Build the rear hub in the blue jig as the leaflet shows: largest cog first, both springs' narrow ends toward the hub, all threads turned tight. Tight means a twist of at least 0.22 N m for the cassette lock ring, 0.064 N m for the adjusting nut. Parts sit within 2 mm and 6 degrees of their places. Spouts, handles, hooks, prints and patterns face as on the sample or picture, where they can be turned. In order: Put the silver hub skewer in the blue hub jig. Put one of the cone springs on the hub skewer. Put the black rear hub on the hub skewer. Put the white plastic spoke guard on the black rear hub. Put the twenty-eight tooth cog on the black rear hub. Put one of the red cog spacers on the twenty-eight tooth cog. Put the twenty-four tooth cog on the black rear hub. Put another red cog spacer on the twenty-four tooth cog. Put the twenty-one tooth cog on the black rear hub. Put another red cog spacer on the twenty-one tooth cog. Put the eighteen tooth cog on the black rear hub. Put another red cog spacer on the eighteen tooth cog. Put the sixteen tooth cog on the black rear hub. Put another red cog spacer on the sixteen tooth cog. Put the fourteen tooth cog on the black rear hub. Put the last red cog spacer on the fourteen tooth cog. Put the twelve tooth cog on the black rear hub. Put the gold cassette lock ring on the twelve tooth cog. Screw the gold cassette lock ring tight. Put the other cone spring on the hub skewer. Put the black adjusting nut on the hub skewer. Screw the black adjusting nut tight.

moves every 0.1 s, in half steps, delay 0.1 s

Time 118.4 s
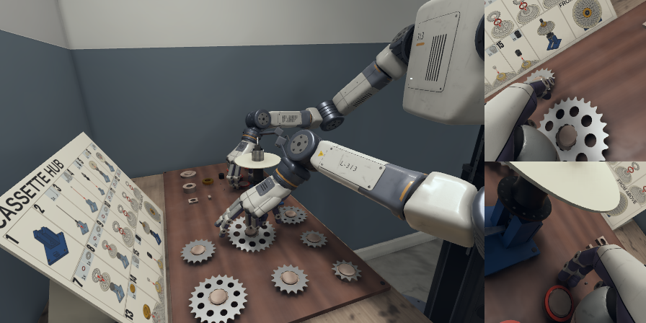C520 R498592448499600499433499426054t515512624i524581625m507582625r490540566l479539559e586549504 L505590380494598519597500526096t515514622i525364605m504370619r490460566l478461559e575545305

hold
hold
L500500500
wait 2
Lt500487502m500508503
hold
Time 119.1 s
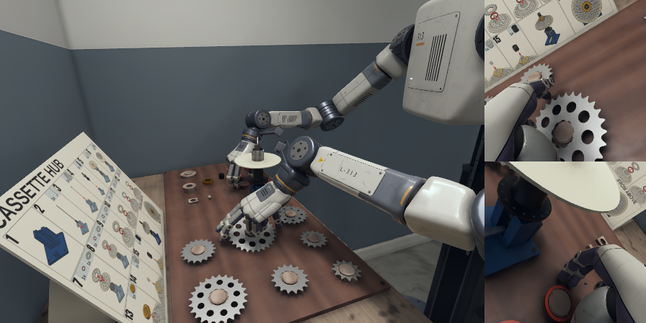C520 R498592448499600499433499426054t515512624i524581625m507582625r490540566l479539559e586549504 L505593380494598519596500527096t515514622i525364605m504370619r490460566l478461559e575546306

Lm500507503
Lt499494501m500505502
Lt499493501m499507502
Lm499508503
Lt498493502m499509503
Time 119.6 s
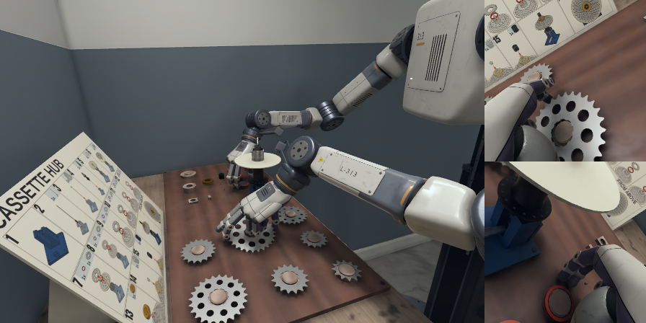C520 R498592448499600499433499426054t515512624i524581625m507582625r490540566l479539559e586549504 L505593380494598519596500527096t515504624i525364605m504377622r490460566l478461559e575546306

Lt498490502m500511504
Lt498489502m501512504
Lt499491502m502512504
hold
